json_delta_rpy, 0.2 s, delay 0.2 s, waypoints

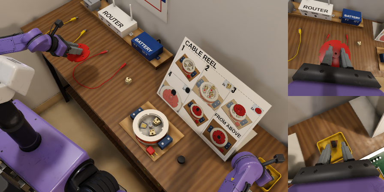R 497 -639 47, 47 -35 -81, -49 -87 9, 35. L 474 256 178, 67 -17 -72, -24 -97 0, 25. Camera -13 -525 1089, 42 36 -83, 60 -80 -4

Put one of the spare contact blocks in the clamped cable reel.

{"right": {"position": {"x": -6.1, "y": 57.9, "z": 70.0}, "rotation": {"roll": -0.1, "pitch": 0.0, "yaw": 0.0}}, "left": {"position": {"x": -0.1, "y": -0.6, "z": -0.4}, "rotation": {"roll": -0.3, "pitch": 0.1, "yaw": -0.4}, "grip": 0.00}}
